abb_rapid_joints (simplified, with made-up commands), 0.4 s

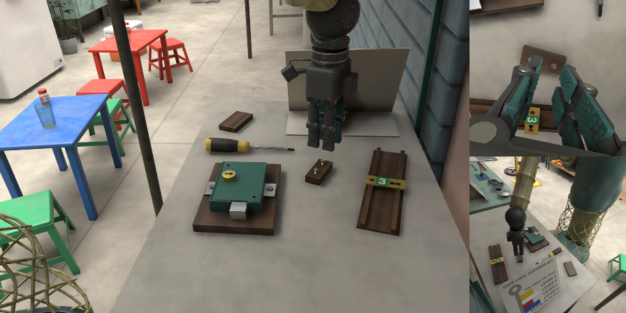R joints 125 -5 17 81 -15 -47 63, 850 -20 887, -1 0 -100, 63 78 -1, 24. Torso joints 612. Camera 638 -699 1276, 4 85 -52, 99 -10 -8
MoveAbsJ [125.0,-4.9,17.0,80.8,-15.0,-46.6,63.2], v10, fine, tool0;
g_MoveTo 24.1;
Set_torso [612.4];

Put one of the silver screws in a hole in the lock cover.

MoveAbsJ [122.3,-5.4,16.5,78.3,-15.1,-45.7,62.7], v80, fine, tool0;
